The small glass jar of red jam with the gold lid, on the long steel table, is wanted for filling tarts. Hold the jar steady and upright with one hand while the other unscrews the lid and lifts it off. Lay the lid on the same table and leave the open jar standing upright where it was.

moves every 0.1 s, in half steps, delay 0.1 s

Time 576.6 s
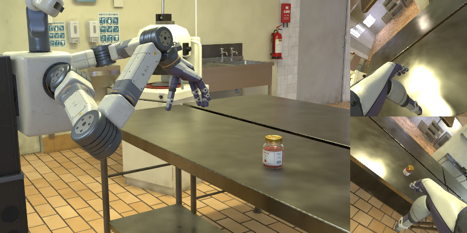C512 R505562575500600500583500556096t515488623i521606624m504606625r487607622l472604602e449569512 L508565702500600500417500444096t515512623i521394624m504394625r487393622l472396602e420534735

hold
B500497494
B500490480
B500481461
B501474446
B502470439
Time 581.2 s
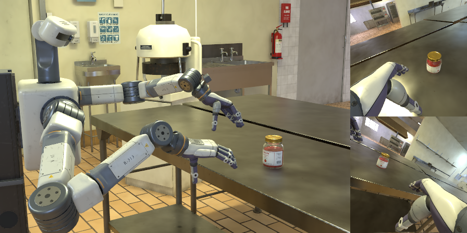C512 R530608560536589528590459515096t515488623i521606624m504606625r487607622l472604602e432604486 L549598650523589460409504458096t515512623i521394624m504394625r487393622l472396602e453574712

R542498544502508498500 L518512499484496493500
R530496531502506500500e550438494 L512506499490498494500
R527496527502506502500e550428496 L510506498492498494500
R527496529502506502500e550426500 L512506499492498494500
R527496527500506502500e546438504 L512508499490498495500
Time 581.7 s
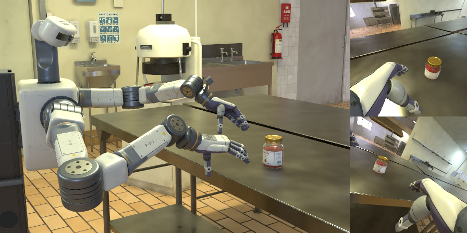C512 R536607567536589528591460510096t515488623i521606624m504606625r487607622l472604602e446588486 L552599650527584453410504456096t515512623i521394624m504394625r487393622l472396602e452579712

R525496521500508502500e543478514 L510508500490498496500
R523494521500506502500e541522524 L510506500492498496500
R523496525500506504500e544552532 L510504498492498496500
R523496527498504504500e546560538 L510506498492498494500
R523496527498506504500 L510508500492498496500
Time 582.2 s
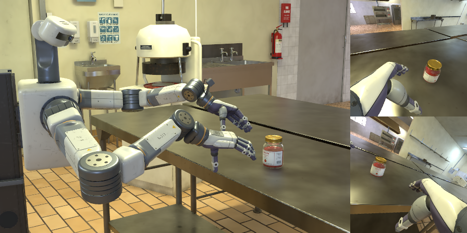C512 R542606573535590525592462505096t515488623i521606624m504606625r487607622l472604602e457591491 L555600649531579447411504454096t515512623i521394624m504394625r487393622l472396602e452582712

R523496527498506504500 L510508502492498496500
R525494527498506504500 L512506499492498494500
R542490544496510508500 L518512497486498493500
R563484567495516514500 L528518495477496489500
R576478586493522518500 L534524494471496487500
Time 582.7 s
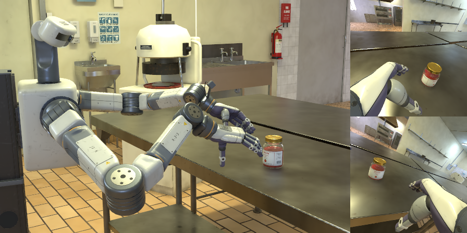C512 R553603584530593520595470497096t515488623i521606624m504606625r487607622l472604602e473604508 L560603648537569438413504451096t515512623i521394624m504394625r487393622l472396602e451587711

R581474592491522520500 L536526494471494485500
R579470590491524520500e601462643 L534524490471494485500
R576468586491524520500e585442640 L533520486471494485500
R578468584491524520500e571432643 L533522486471494485500
R576470586491524520500e555428649 L531524484471494485500
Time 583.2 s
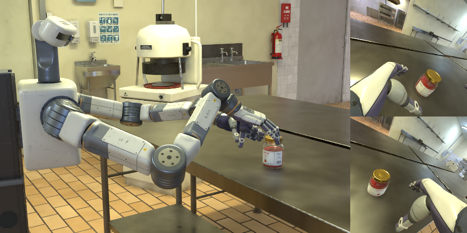C512 R569597603517598509597485482096t515488623i521606624m504606625r487607622l472604602e496595544 L568607646547550427415502447096t515512623i521394624m504394625r487393622l472396602e451597706

R572472581493522518500e541420644 L529524487473494487500
R564472575495522516500 L525520483475494487500
R555476567495518514500 L519516483479494489500
R543482560495516512500 L515514483484496491500
R535488552496514510500 L513510487486496493500
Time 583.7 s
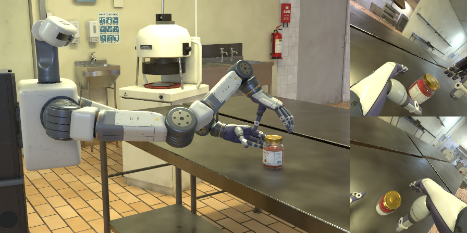C512 R583591621502600501594498466096t515488623i521606624m504606625r487607622l472604602e500575578 L574611642554531421417500444096t515512623i521394624m504394625r487393622l472396602e452606697

R522494537498510506500 L508508492490498495500
hold
hold
hold
hold
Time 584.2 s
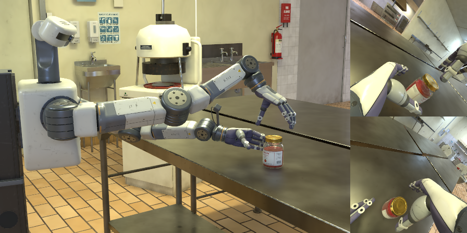C512 R585590626500600500593500462096t515488623i521606624m504606625r487607622l472604602e498567588 L575612641555526421418500443096t515512623i521394624m504394625r487393622l472396602e452608694

hold
L500500500
R500500502 L500500500
L500500500
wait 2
R496506500500504500500t500508501i500493501m500492500r500492500l500494503 L511502479t500496501i500505501m500505500r500505500l500503502
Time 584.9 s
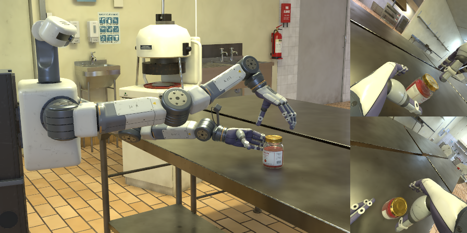C512 R585590626500600500593500462096t515488623i521606624m504606625r487607622l472604602e498567589 L575612641555526421418500443096t515512623i521394624m504394625r487393622l472396602e452608694

R494512500500508500500t500512501i500488501m500488500r500488500l500491505 L524506457
R494520498500512500500t500513501i500487501m500488500r500488500 L533510440t500496501i500506501m500505500r500505500l500503502e531466438
R496522498500514500500t500505500i500496500m500495500r500495500l501494503 L535514444t500497501i500501500m500501500r500504500l500504502e531456438
R498524500500514500500m500499500r500496500 L530512454t500490502i500504501m500502500e527454443
R498524502500514500500t500507500i500497500m500498500 L522510465t500495500i500504500m500505500r500504500e521462447
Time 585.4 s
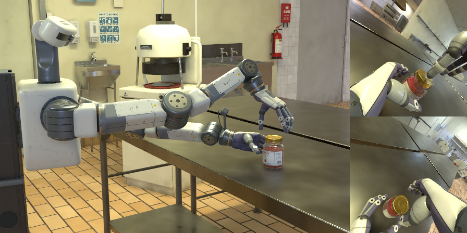C512 R584594626500600500589500454078t515501624i521593626m504594625r488593622l472594608e498569589 L582614629555526420418500443090t515505625i521401626m504399625r488401622l472401605e458600681

R500524500500512500500t500502500i500497500m500497500 L513506481t500498499i500504500r500505500l500501501e512476465
R500524500500512500500t500509500i500496500 Lt500500499i500502499m500505500r500505500e505490486
R500524500500514500500t500498500i500500499 Lt500497500i500503500m500505500r500505500l501502501
R500524502500514500500i500501500 Lt500495500i500504500m500505500r500505500l500505502
R500520500500512500500 Li500505500m500505500r500505500l500505502
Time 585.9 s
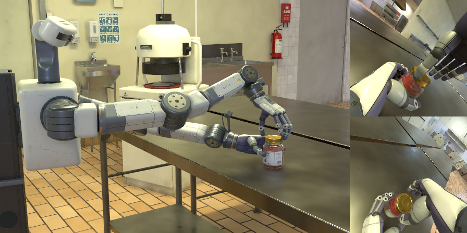C512 R584600626500600500583500444071t515504625i521590625m504591625r488592622l473593608e496570593 L584615627555526421418500443077t515499625i521408626m504408625r488408622l472405607e459597677

R500516500500508500500 Lt500497500i500504500m500505500r500505500
Lt500496500i500504500m500505500r500505500l500508501
Li501500500m500501500r500505500
L500500500t500496500i500499500m500499500r500505500l500506500
Rt500505500i500496500m500495500r500495500l500495501 Lt500487500i500507500m500504500r500502500l500501500
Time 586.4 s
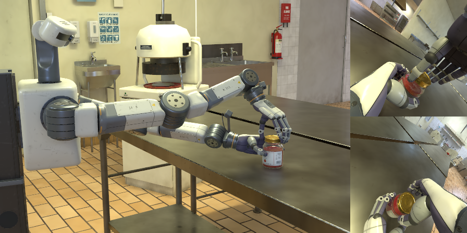C512 R584602626500600500581500441073t515503624i521591626m504591625r488591622l473593608e496570594 L584615627555526421418500443069t515495625i521411625m504411625r488415622l472416609e459597677

Lt501471497i499516499m500509499r500504500l500499500
Ri500496500m500495500r500495500l500495501 Lt502459492i499521498m500512498r500506500
Rt500504500i500496500m500495500r500495500l499499499
Rt500504500i500496500m500495500r500495500l499501499 Lt503459491i500523497m500514498l500503500
Rt500504500i500496500m500495500r500495500l499503498
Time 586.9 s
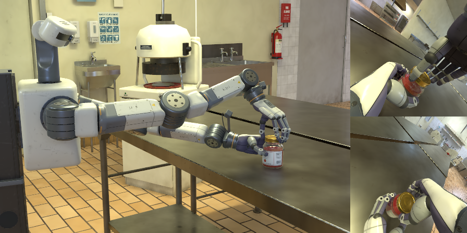C512 R584602626500600500581500441059t515509624i521585626m504583625r488583622l473582611e496570594 L584615627555526421418500443064t516492625i521414625m504413625r487414622l472416609e459597677

Rt500504500i500496500m500495500r500495500 Lt502460491
Rt500499500i500495500m500500499r500495500l499504498
Rt500506500i500497500m500498500l499508498
Rt501522497i500491499m500494499l499507498
Rt502537491i499483497m500490498l499505499
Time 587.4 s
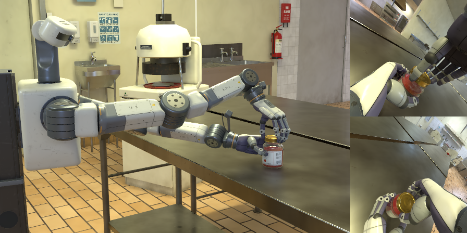C512 R584602626500600500581500441055t515511624i521582626m504581625r488577622l473588610e496570594 L584615627555526421418500443064t516492625i521414625m504413625r487414622l472418609e459597677

Rt503540489i499480496m500488497
Rt503540489i499477496m500485497r500497500l500498500
Ri500476496l500499500
Rl500499500
Rm501485497l500498500 L500500502500500500500
hold
R500500500500498500500
R500500500500486500500 L500500500
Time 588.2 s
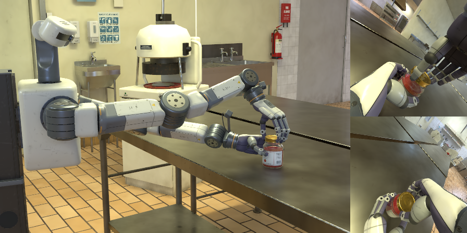C512 R584602626500600500581500441053t516513624i522581625m504581625r488574622l473585609e496570594 L584615627555526421418500443064t516492625i521414625m504413625r487414622l472418609e460597677

R500500500500470500500l500499500
R500500498500452500500
R500500498500440500500t498540488l500499500
R500500500500422500500 Lt500460491m501514498r501507499
R500500502500406500500t491539488m502488497l500499500e510534417
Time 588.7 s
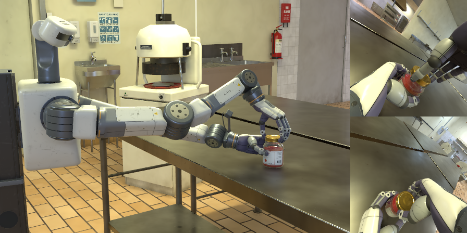C512 R584602626500600499597500477050t524515624i520583625m503578625r488574622l473584609e500580580 L584615627556526422419500442063t519492625i521414625m504413625r487415622l472418609e459597676

R500502502500398500500 Lt497460491
R500502502502396502500t489538488i501474495l500499500
R500502500502396502500
R502500500502398500500t501538489i499475495m501485496l500499500
R502500500500410500500
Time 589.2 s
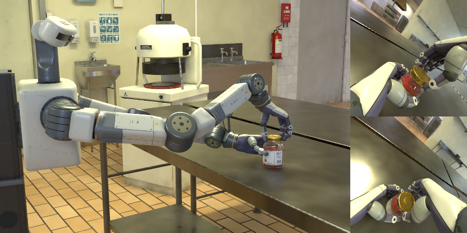C512 R584602626500600500582500557051t509515624i522582625m504581625r488574622l473582610e501582569 L584615627555526421418500443064t516492625i522414625m504413625r488415621l472418609e460597677

R502500500500424500500t507538490l500499500
R500498500500434500500t506533492i499480496m500487497
R500500502500454498500t501514498i500491499m500495499 Lt498459491
R498500502500476498500t498500500i500501500m500501500r500501500l500501500
Rt498498499i500503500m500503500r500503500l500503500
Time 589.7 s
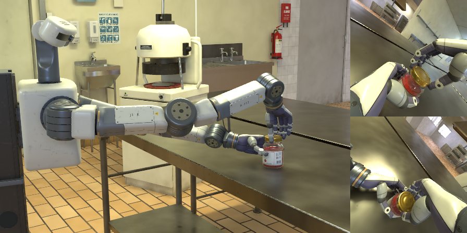C512 R584602626500600500547500588054t511513624i522582625m504581625r488574622l473582610e501570577 L584615627555526421418500443064t515492624i522414625m504413625r488415621l472418609e460597677

R500500500500502500500t498497499i500505500m500505500r500505500l500506500
R502500500500520500500t501488500i500511500m500511500r500514500l500509499
R502500500498542500500t504489500i500506500m500507500l500505499
R500502500500556500500t505494501i499500500m500502500
R500500500500562500500t503501501l500501500
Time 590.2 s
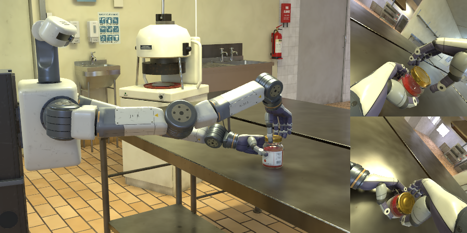C512 R584602626500600499562500579075t512501624i522592625m504591625r488588622l472590609e501578572 L584615627555526421418500443064t515492624i522414625m504413625r488415621l472418609e460597677

R500500500500580500500t502504501l501500500
R500500502500600500500l501500500
R498500502500616500500l500501500
R500500502500620500500l499501500
R500500502500614500500 Lt501460491i499522498
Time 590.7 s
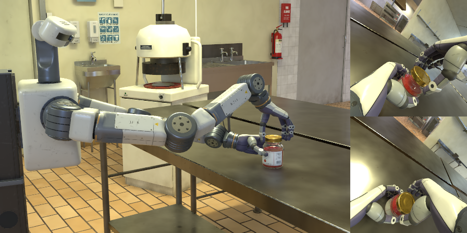C512 R584602626500600500600500504069t515505625i521589625m504589625r488589622l472592608e500582574 L584615627555526421418500443064t515492624i522414625m504413625r488415621l472418609e460597677

R500500502500600500500l500499500
R500500502500588500500
R500498500498562500500
R498498500498530500500
Rl501499501
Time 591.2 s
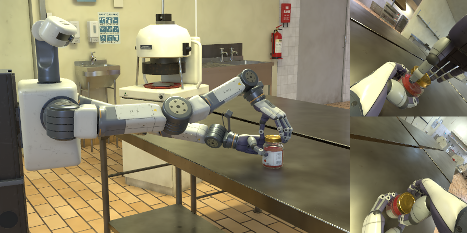C512 R584602627500600500583500445069t515505625i521589625m504589625r488589622l472591608e496571593 L584615627555526421418500443064t515492624i522414625m504413625r488415621l472418609e460597677

Ri500498500m500498500r500498500l500497501
Rt500503500i500495500m500495500r500495500l500493501
Rm500495500
Rt500503500i500495500m500495500r500495500l500496500
Rt500503500i500495500m500495500r500495500l500497500
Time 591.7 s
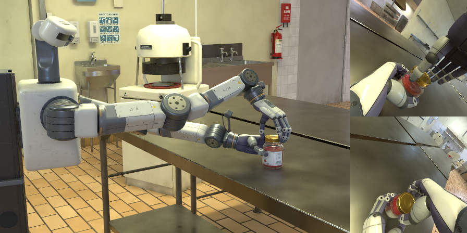C512 R584602626500600500583500445062t515507625i521584625m504585625r488585622l473584610e496571593 L584615627555526421418500443064t515492624i522414625m504413625r488415621l472418609e460597677

Rt500503500i500495500m500495500r500495500l500496500
Rt500503500i501500500m500495500r500495500
Rt500501500i500499500m500499500r500495500l500497500
Rt501516498i500491499m500496499
Rt502531494i499483497m500492498
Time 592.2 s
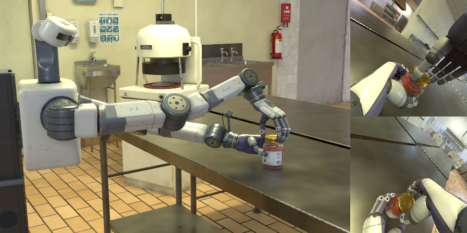C512 R584602626500600500583500445057t515509625i521582625m504581626r488577622l472579610e496571593 L584615627555526421418500443064t515492624i522414625m504413625r488415621l472418609e460597677

Rt503540490i499478496m500489497
R500500500500480500500t503538491m500488497
R500500500500448500500t503540489i499475495m501485497r500496500l500496500
R502500498500424500500
R502500496500406500500
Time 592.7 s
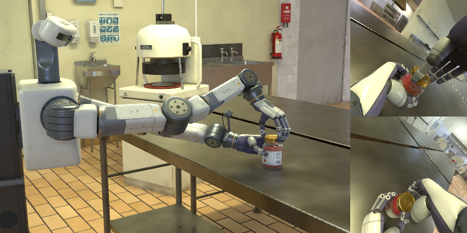C512 R584602627500600499595500469052t515513624i520581625m504580625r488573622l472575610e499578583 L584615627555526421418500443064t515492624i521414625m504413625r488415621l472418609e460597677

R500500498500390502500
R500500500500380502500e505518432
R500500500502378500500
R502500500502392500500 Lt502459491i499522497r500507500
R502500500502414500500
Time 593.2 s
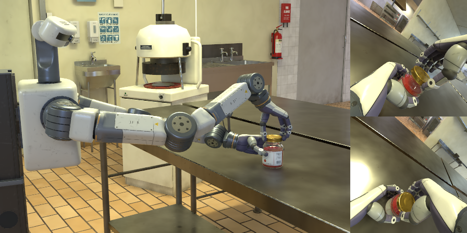C512 R584602626500600499586501552052t516513625i520581625m504580626r488572622l472574610e501582570 L584615627555526421418500443064t515492624i521414625m504413625r488415621l472418609e460597677

R502500502502430500500e503452518
R502500500502436500500t501538490i500476495
R500500500500452500500t500519498i500488499m500493499
R500500500500476500500t499500500i499500500m500501500
Rt500498500i499502500m500502500r500503500l500503500
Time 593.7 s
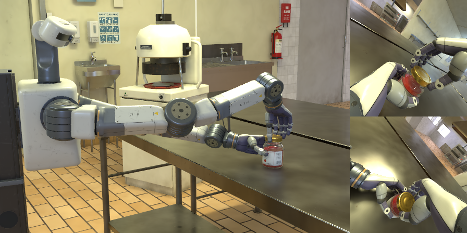C512 R584601626500600500547500588054t517511625i521581625m503580626r488572622l472574610e501570577 L584615627555526421418500443064t516492624i521414625m504413625r487415621l472418609e460597677

Rt500496500i500504500m500504500r500505500l500505500
R502500498500514500500t499490499i500511500m500511500r500514500l500514500
R500502500500536500500i501510500m500508500r500514500l501511500
R498502500500554500500t499496500i501503500m500504500r500511500
R498502500500560500500t499502500i500497500l500503499
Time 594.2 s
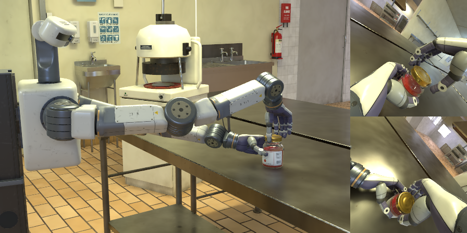C512 R584602626500600499560500580074t516502624i521592625m503590626r488586622l473588610e501577572 L584615627555526421418500443064t516492624i521414625m504413625r487415621l472418609e460597677

R500500502500572500500i500497500
R500500502500590500500
R500500502500608500500
R500500502502616500500
R500498504502616500500
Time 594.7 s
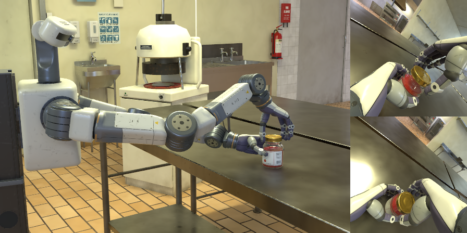C512 R584602626500600499598500521070t515504624i521589625m503589626r488589622l473589609e501581572 L584615627555526421418500443064t516492624i521414625m504413625r487415621l472418609e460597677

R500498502500604500500
R500498502498592500500
R500500500498574500500
R498500500498544500500
hold
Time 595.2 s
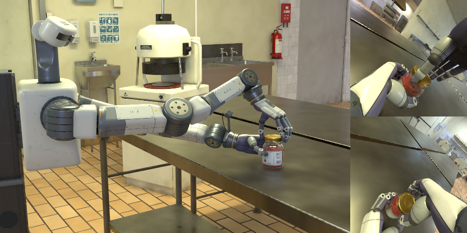C512 R584601626500600500585500447070t515504624i521589625m503589626r488589622l473589609e497571592 L584615627555526421418500443064t516492624i521414625m504413625r487415621l472418609e460597677

hold
Rt500506500i500495500m501495499r500496500l500497500
Rl500497500
Rt500506500m500495500r500496500l500498500
Rt500505500i500495500m500495500r500495500l499502499
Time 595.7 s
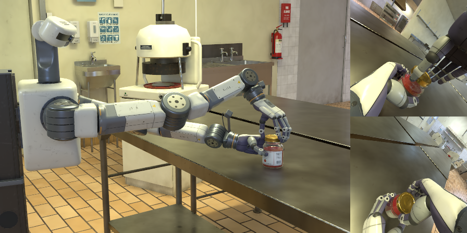C512 R584601626500600499583500444061t515509624i521585625m504585625r488586622l473583611e497571593 L584615627555526421418500443064t516492624i521414625m504413625r487415621l472418609e460597677

Rt499500500i500495500m500495500r500495500l499503498
Ri500495500m500495500r500495500l499505498
Rt500506500i500498500m500499500r500495500l499508498
Rt501523497i500492499m500497499l499507498
Rt503537492i500484497m500493498l499504499
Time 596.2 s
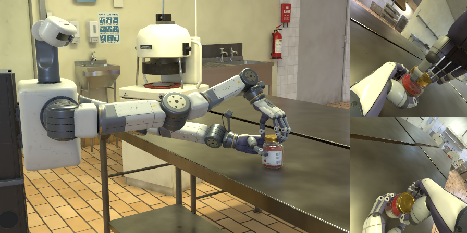C512 R584601626500600499583500444056t515510624i521582626m504581625r488578622l473587610e496571593 L584615627555526421418500443064t516492624i521414625m504413625r487415621l472418609e460597677

Rt503541489i499479496m500489497
R502500500500488500500t503540489i499477496m500486497r500499500l500499500
R502500500500460500500i499476496r500498500
R502500498502434500500
R502500496502414500500l500499500
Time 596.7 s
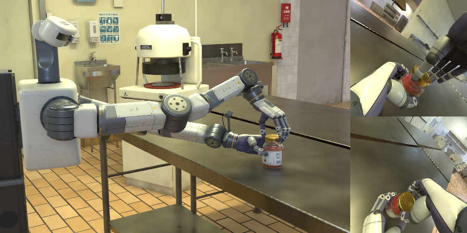C512 R584602627500600499591500458053t515514624i521582625m503581625r488576622l472588609e499576584 L584615627555526421418500443064t516492624i521414625m504413625r487415621l472418609e460597677

R502500496500396500500e511538407
R502500498500384500500 Lt500460491r501507500
R502500500500378500500l500499500
R502500500502386500500
R502498500502406498500e504476496
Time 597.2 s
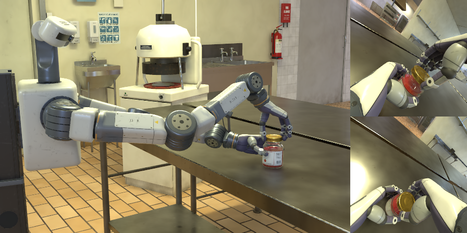C512 R584601626499600499590501544053t516514624i521581625m503581625r488576622l473586609e501581570 L584615627555526421418500443064t516492624i521414625m504413625r488415622l472418609e460597677

R502500500502424498500
R502500500502434500500
R502498500502442500500
R502494502500464500500
R500490502500484498500
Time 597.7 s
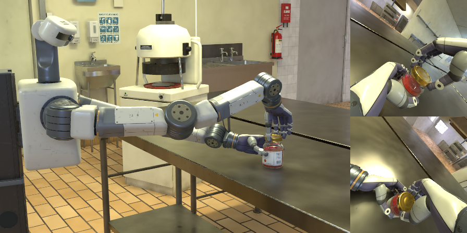C512 R584601626500600500550500587053t517514624i521582625m503581625r488576622l473586609e501569577 L584615627555526421418500443064t516492624i521414625m504413625r488415622l472418609e460597677

Rt500540488m501487497l500499500
hold
hold
hold
R502498502
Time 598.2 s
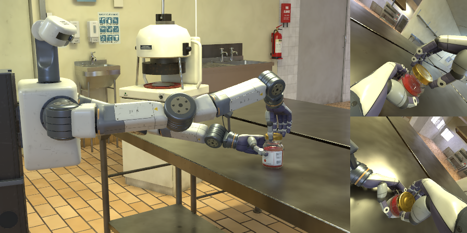C512 R584600626500600500547500588053t515514624i521582625m504581625r488576622l473585609e500569577 L584615627555526421418500443064t516492624i521414625m504413625r488415622l472418609e460597677

R502486500
R502470496500502500500
R503454478500504500500
R504450456500508502500
R509460429500510500500
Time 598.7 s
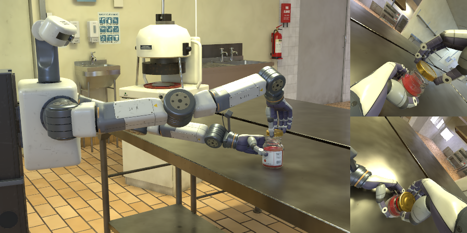C512 R584594624500600500548500588053t514514624i521582625m504582625r488576622l473585609e500563576 L584615627555526421418500443064t515492624i521414625m504413625r488415622l472418609e460597677

R510480413500512500500t505539489m501485497l500499500 Lt500469495i499517499m500510499r500505500
R511504401500514500500 Lt500489500i500506500m500503500r500502500
R511520405500512502500e502532424 Lt500501500i500499500m500499500r500499500l500499500e500500502
R510542415500512500500 Lt500503500i500497500m500497500r500497500l500496500
R509560429500512500500 Lt500504500i500495500m500495500r500495500l501497500
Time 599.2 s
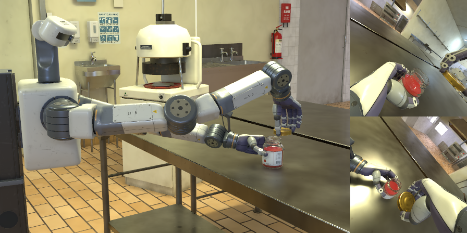C512 R587592603500600500557500582053t515514624i522582625m504582625r488576622l473584610e502570559 L584615627555526421418500443068t515495624i521413625m504412625r488414622l472417609e460597677

R505582448500512500500 Lt500516499i500484500m500484500r500487500l501486497
R504590464500512502500 Lt500514499i500487500m500488500
R503598480500512500500 Lt500507499i500494499m500494500r500491500l500491497
R502594490500512500500 Lt500499500r500497500l499495498
R500580496500510500500 Li500501500
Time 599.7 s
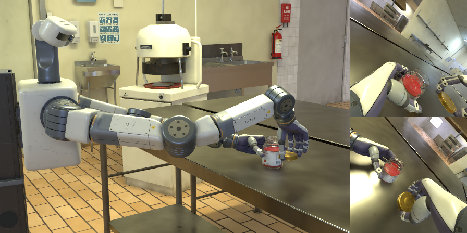C512 R588613593500600500565500576053t515514624i522582625m504582625r488576622l473584610e499586550 L584615627555526421418500443095t515509624i521399626m504399625r488400622l473403606e460597677

R500560498500508500500
R500532500
R500514500
hold
hold
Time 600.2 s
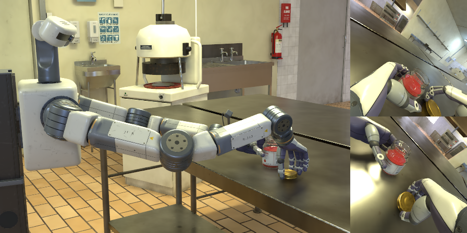C512 R588623592500600500569500573053t515514624i522582625m504582625r488576622l473584610e498591549 L584615627555526421418500443093t515507624i521399626m504399625r488399622l472400605e460597677

hold
Rt505539488l500499500
hold
L500500498
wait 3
R500502500 Lt500505499i500495499m500494500r500494500l500495497
R500506500
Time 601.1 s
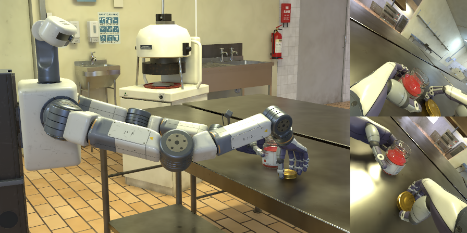C512 R588623592500600500569500573053t517515624i522582625m504582625r488576622l473583610e498591549 L584615627555526421418500443094t515508624i521399626m504399625r488399622l472400605e460597677

R500512500
R500514500
R500514500
R500500500
hold
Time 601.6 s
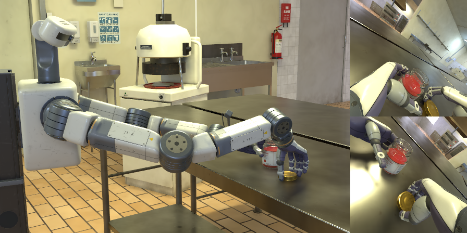C512 R588625592500600500569500573053t517515624i521582625m504582625r488576622l473583610e498592549 L584615627555526421418500443096t515512623i522394624m504394625r488393622l472398604e460597677

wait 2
Rt502538489l500499500
hold
Rt501533492i498479497m501487498
Rt500514498i499491499m500495499 L493498510
Rt500499500i500501500m500501500r500501500l500502500 L483492525
